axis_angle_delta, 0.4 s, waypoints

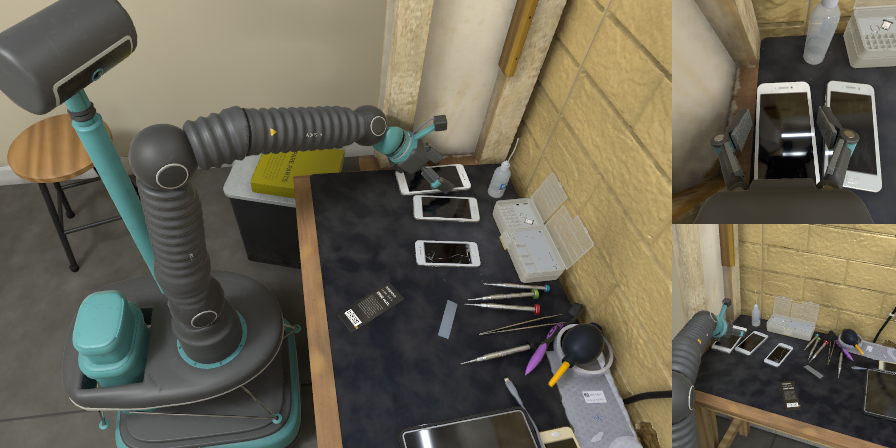R 632 143 23, 76 0 -64, -1 -100 0, 83. Camera 301 -589 790, 8 62 -78, 99 -12 0

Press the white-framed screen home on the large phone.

position: -0.9 0.0 1.1; gripper: 2.6
